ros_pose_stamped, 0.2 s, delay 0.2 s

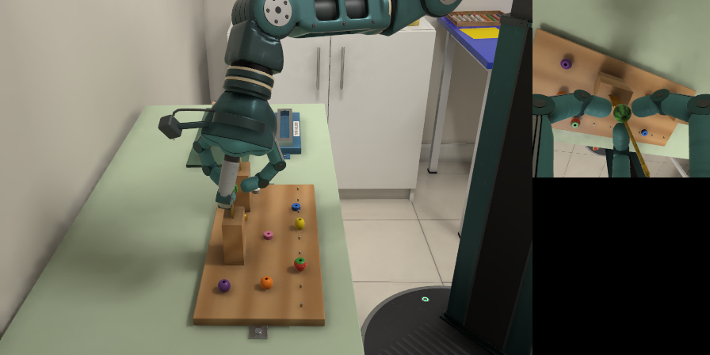R 606 -63 123, 4 -24 -97, -71 -69 14, 24, tips 0 -20 136, 18 10 136, -18 10 136. Base. Camera 927 484 504, -50 -71 -49, -81 58 -3
pose: {position: {x: 0.6058, y: -0.0634, z: 0.1228}, orientation: {x: 0.917, y: -0.379, z: 0.066, w: 0.103}}
gripper: {position: 0.0244}
thumb: {thumb_x: 0.0000, thumb_y: -0.0202, thumb_z: 0.1358}
index: {index_x: 0.0180, index_y: 0.0104, index_z: 0.1358}
middle: {middle_x: -0.0177, middle_y: 0.0102, middle_z: 0.1362}
base: {forward: 0.0000, left: 0.0000, turn_left: 0.000}

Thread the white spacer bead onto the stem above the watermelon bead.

pose: {position: {x: 0.6058, y: -0.0634, z: 0.1317}, orientation: {x: 0.917, y: -0.379, z: 0.066, w: 0.103}}
gripper: {position: 0.0260}
thumb: {thumb_x: 0.0000, thumb_y: -0.0215, thumb_z: 0.1367}
index: {index_x: 0.0183, index_y: 0.0105, index_z: 0.1368}
middle: {middle_x: -0.0186, middle_y: 0.0108, middle_z: 0.1362}
